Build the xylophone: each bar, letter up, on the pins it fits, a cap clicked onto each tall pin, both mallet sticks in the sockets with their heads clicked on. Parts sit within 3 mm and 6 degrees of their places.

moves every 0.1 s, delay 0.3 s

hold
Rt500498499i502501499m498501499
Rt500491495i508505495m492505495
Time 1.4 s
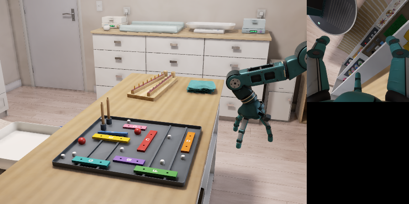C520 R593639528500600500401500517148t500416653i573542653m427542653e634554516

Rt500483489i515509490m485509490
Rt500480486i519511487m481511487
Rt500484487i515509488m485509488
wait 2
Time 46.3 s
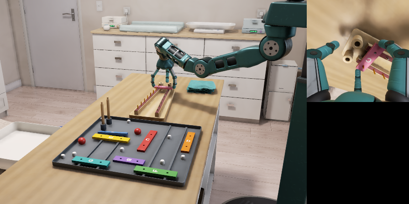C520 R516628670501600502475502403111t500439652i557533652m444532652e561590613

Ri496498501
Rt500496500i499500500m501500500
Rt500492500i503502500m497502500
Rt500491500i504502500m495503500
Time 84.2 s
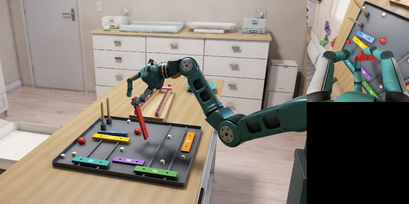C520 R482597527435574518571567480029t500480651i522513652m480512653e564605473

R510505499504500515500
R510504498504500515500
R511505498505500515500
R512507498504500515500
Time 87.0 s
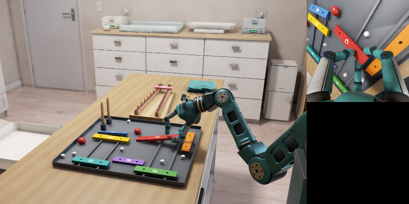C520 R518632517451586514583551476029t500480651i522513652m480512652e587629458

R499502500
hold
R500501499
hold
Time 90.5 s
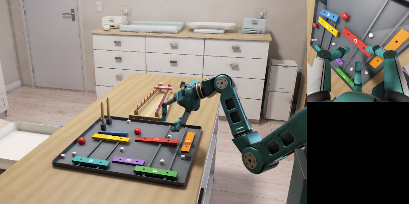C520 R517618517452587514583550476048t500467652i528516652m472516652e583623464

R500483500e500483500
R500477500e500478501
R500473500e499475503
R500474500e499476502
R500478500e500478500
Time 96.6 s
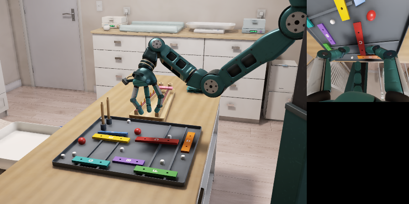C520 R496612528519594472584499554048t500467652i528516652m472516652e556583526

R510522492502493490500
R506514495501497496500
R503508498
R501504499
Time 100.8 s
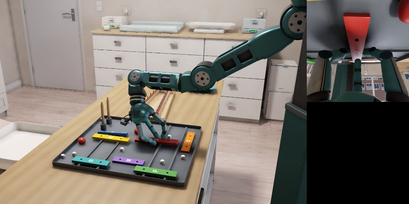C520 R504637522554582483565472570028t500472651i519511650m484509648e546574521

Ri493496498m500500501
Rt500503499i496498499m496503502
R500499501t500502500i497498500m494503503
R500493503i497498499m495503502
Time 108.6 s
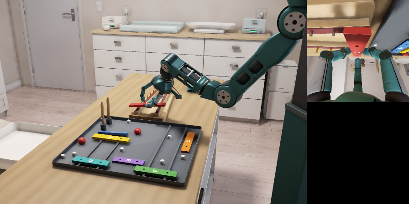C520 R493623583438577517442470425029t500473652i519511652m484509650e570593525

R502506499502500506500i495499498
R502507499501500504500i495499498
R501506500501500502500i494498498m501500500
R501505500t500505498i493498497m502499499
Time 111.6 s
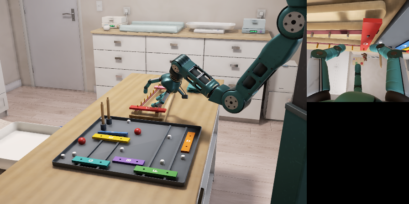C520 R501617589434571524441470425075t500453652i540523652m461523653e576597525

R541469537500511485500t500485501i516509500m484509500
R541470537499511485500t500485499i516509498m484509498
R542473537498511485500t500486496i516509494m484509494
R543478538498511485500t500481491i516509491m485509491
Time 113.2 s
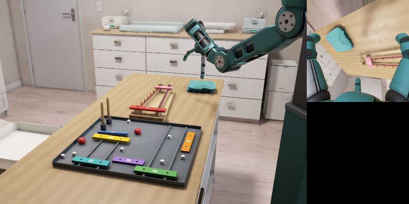C520 R561595640500594534409514461148t500401643i586550642m414550643e575569560

B500500518
B500500529
R498500499 B500500538
B500500545
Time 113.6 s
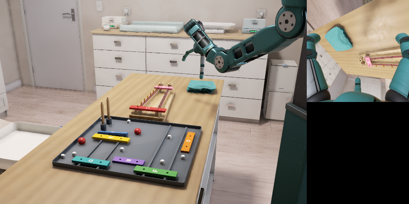C520 R559596639500594534410514460148t500401643i586550642m414550643e574570560

B500500552
B500500559
R499500500 B500500566
B500500571
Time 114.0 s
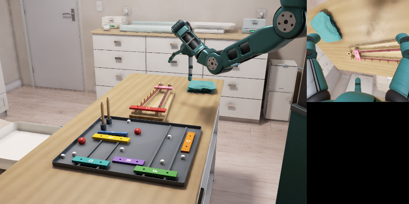C520 R540596631496594534415514449148t500401643i586550642m414550643e566570555

B500500576
R500499499 B500500579
B500500581
B500500581
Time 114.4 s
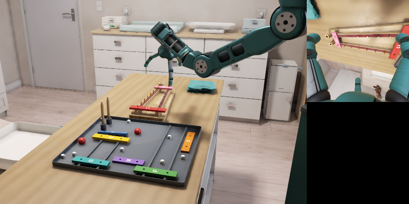C520 R510596612489594532427514433148t500401643i586550642m414550643e552569544

B500500582
B500500581
B500500579
R500500500 B500500575
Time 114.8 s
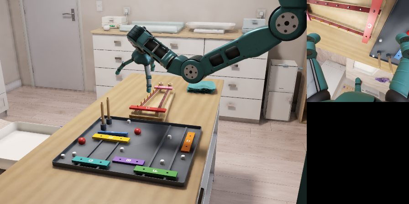C520 R481595583482594529445515417148t500401643i586550642m414550643e538569527

B500500570
B500500564
B500500558
R501500501 B500500551
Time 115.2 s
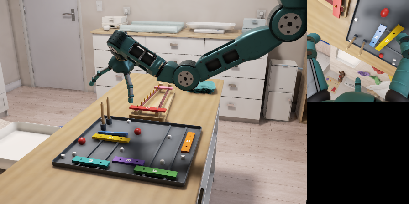C520 R460596548476594524466515407148t500401643i586550642m414550643e528569507

B500500543
B500500534
R500500501 B500500526
B500500517
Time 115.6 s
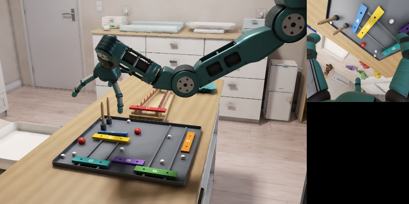C520 R451596521472594519482515403148t500401643i586550642m414550643e525569491

R500500502
hold
hold
hold
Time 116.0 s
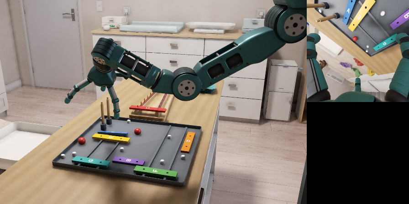C520 R448596510471594517489515402148t500401643i586550642m414550643e524569483

hold
hold
hold
hold
R500499500e499502500
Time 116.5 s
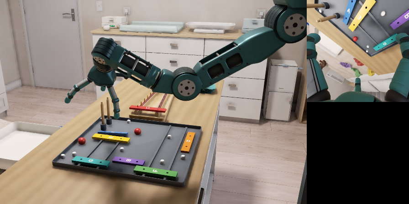C520 R448596511471594517489515402148t500401643i586550642m414550643e524569483

Re498504500
Re497506500
Re497506500
Re496507500
Re496507500
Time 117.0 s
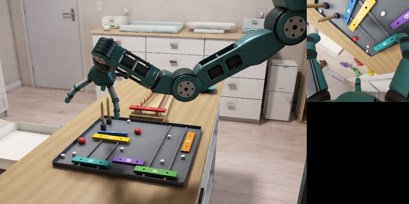C520 R448595511470594517489514402148t500401643i586550642m414550643e524570483

Re495508500
Re495509500
R500499500e494509500
Re494509500
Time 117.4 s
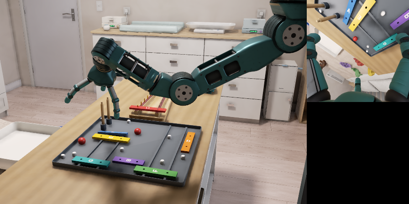C520 R448595511470594517489515402148t500401643i586550642m414550643e522573483

Re494509500
Re494509500
Re494509500
Re494508500
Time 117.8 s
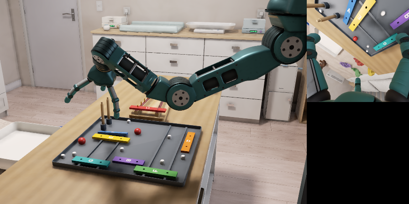C520 R448595511470594517489514402148t500401643i586550642m414550643e520577483

Re495508500
Re495507500
R500500500e495507500
Re495507500
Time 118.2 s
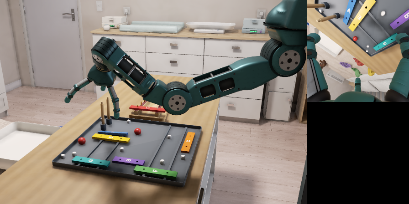C520 R448595511470594517489514402148t500401643i586550642m414550643e517581483

Re495507500
Re495506500
Re496505500
R500500500e497504500
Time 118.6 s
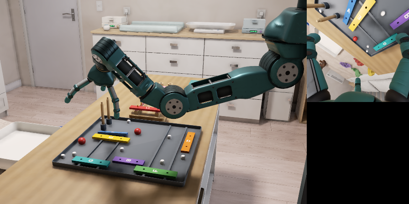C520 R448595511471594517489514402148t500401643i586550642m414550643e515585483

Re498503500
Re498503500
R500501500
Re499502500
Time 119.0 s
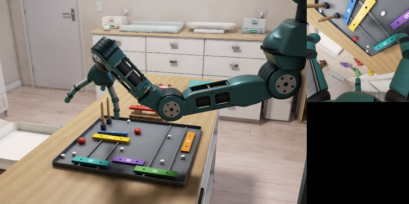C520 R448595511471594517489515402148t500401643i586550642m414550643e513587483

hold
Re499502500
hold
hold
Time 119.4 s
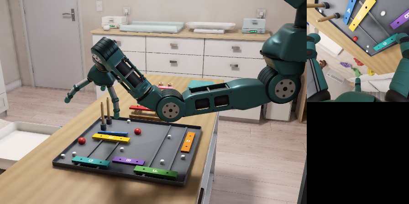C520 R448596511471594517489515402148t500401643i586550642m414550643e513587483

hold
hold
R503507506500501499500
R506516514500502496500
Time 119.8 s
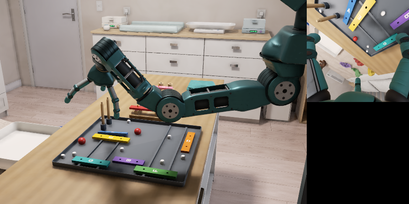C520 R448595511471594517489515402148t500401643i586550642m414550643e512588483

R509526523500505493500
R511535530499507490500
R514541536499509487500
R516544538499510485500
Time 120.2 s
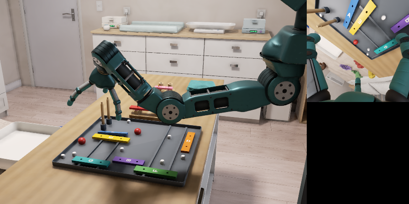C520 R450600515475595518487515402148t500401643i586550642m414550643e513590485

R515542535498509487500
R512536530498507490500
R509525520500504494500
R505516511500502498500
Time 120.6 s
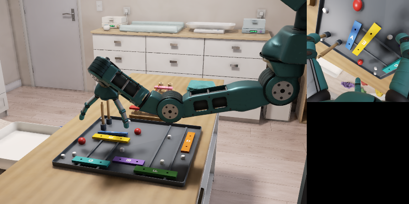C520 R457618530496598518477517404148t500401643i586550642m414550643e514593493

R502509504
R501504501
R500501500
hold
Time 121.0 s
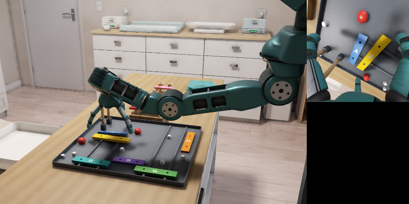C520 R461628537505599516473517405148t500401643i586550642m414550643e515593499

R500500500
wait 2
R500504500
R501507500
R501510500500500499500
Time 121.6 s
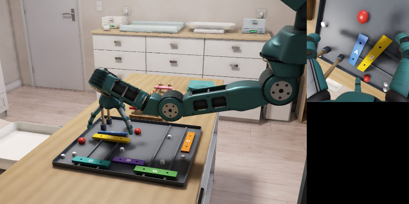C520 R461629538504599517473517405148t500401643i586550642m414550643e515594499

R501511500
R500511500
R500511500t500503502i498499502m503498502
R500509500t500508506i493496506m508496506
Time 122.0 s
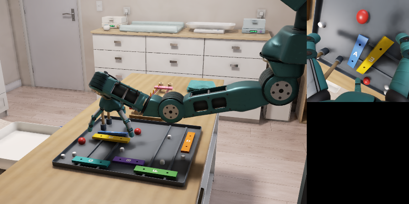C520 R461632538505598516473517405148t500401643i586550642m414550643e516595499

R500506500t500506504i494497504m506497504
R500503500i495497503m505497503
Rt500505502i491495504m509495504
Rt500505502i490494505m510494505
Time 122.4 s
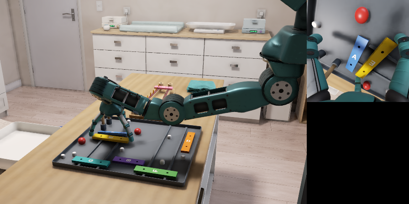C520 R461636538505598517473517405148t500405646i583548645m417548646e516597499

hold
hold
Rt500501500i491495504
hold
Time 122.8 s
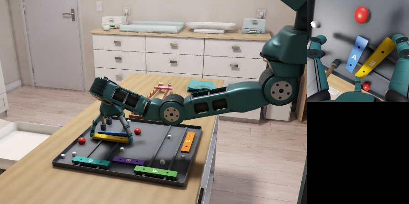C520 R461636538505599516473517405148t500412649i582547646m419547647e516598499

R500498501
R501490502
R502478504
R504466508
R505457513501499501500
R505449519501499502500
R507447526501500503500
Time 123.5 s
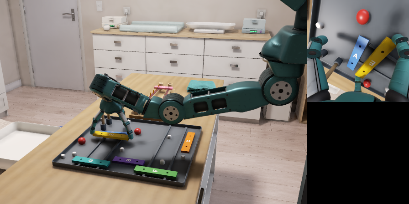C520 R461632538505599516473517405148t500413649i581547646m419547647e516596500

R515452535
R523463542500500499500
R529478548500500497500
R531490552500500497500
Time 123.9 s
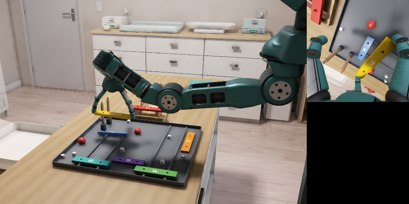C520 R464611546502598518473518405148t500413649i581547646m419547647e515587505

R531497555
R530499557
R529500557500499500500
R528501556
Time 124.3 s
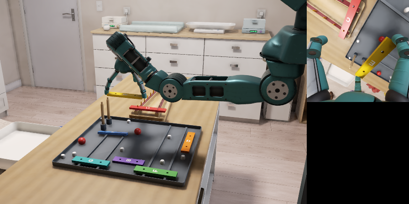C520 R476600566505598518474518405148t500413649i581547646m419547647e519583517

R528502556
R528508555501500500500
R526521550
R520532541
